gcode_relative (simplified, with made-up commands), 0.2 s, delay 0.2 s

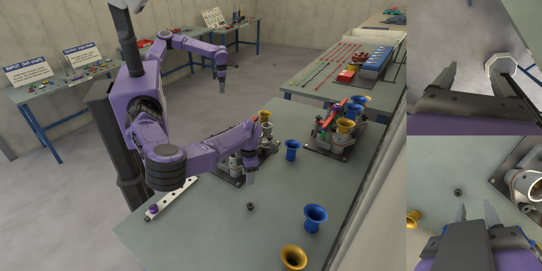R 407 -329 126, 0 0 -100, 3 100 0, 44. L 467 380 169, 0 0 -100, -27 -96 0, 78. Base. Camera 211 -919 781, 6 81 -59, 98 -15 -10

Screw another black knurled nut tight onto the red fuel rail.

T1 G91 G1 X-1.2 Y-7.6 Z-16.0 A0.1 B-0.2 C-1.5 S43.7
